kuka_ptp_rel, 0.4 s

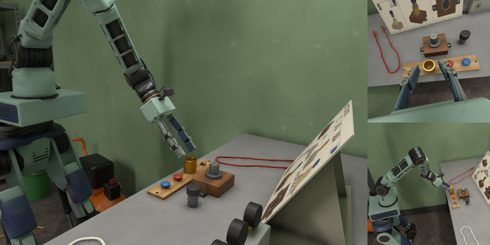R joints 18 49 45 130 -133 49 -48, 547 136 86, 66 0 -75, 0 -100 1, 60. Torso joints 386. Camera 926 -613 389, -44 86 -25, 88 47 4

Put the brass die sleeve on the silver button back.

PTP_REL {A1 -0.83, A2 2.46, A3 -1.28, A4 -2.07, A5 -1.42, A6 0.24, A7 -0.06}
GRIP(51.1)
